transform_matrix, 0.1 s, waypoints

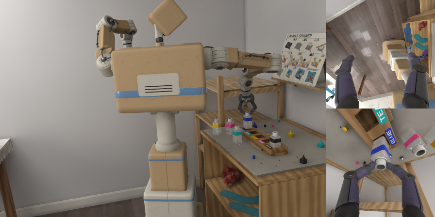R 414 -455 157, 39 -9 -91, 22 98 0, 21, tips 0 -19 146, 0 19 146. L 455 280 450, 0 0 -100, 0 -100 0, 126, tips 0 75 146, 0 -74 147. Base. Camera -1441 -237 679, 96 16 -24, 15 -99 -8
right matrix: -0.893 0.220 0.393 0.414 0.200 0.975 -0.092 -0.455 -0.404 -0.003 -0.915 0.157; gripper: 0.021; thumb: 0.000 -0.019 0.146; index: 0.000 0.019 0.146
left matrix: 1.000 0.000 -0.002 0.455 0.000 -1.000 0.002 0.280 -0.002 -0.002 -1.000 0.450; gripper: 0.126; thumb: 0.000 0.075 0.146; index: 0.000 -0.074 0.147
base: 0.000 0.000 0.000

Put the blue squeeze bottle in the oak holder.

right matrix: -0.892 0.226 0.392 0.414 0.205 0.974 -0.095 -0.455 -0.403 -0.005 -0.915 0.131; gripper: 0.007; thumb: 0.000 -0.009 0.142; index: 0.000 0.003 0.140
left matrix: 1.000 0.000 -0.001 0.455 0.000 -1.000 0.001 0.280 -0.001 -0.001 -1.000 0.450
base: 0.000 0.000 0.001
